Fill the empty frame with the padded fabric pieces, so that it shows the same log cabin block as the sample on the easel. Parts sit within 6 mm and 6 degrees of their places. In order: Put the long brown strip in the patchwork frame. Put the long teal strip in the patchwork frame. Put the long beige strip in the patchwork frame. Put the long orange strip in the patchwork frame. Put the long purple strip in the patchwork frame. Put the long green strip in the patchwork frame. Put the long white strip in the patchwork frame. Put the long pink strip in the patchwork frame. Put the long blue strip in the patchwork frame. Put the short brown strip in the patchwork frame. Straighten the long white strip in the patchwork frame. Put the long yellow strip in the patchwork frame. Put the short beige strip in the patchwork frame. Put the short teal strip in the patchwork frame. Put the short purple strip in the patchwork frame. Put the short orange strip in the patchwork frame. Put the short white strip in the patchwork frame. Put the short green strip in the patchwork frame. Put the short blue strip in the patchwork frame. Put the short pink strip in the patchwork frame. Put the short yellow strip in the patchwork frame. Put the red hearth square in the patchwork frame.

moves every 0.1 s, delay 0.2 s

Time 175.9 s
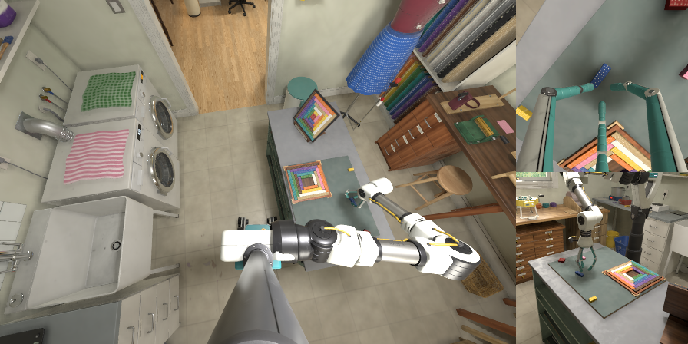C568 R643775314501600501409502458037t500475700i521513699m478513699e634643241

R501500498500501500500
hold
hold
hold
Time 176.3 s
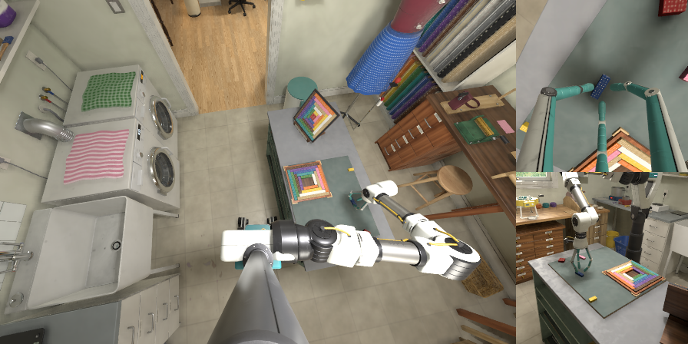C568 R647776311500600500406500465037t500475700i521513699m478513699e634643242

R498507499
R498514499
R498517499
R499514499
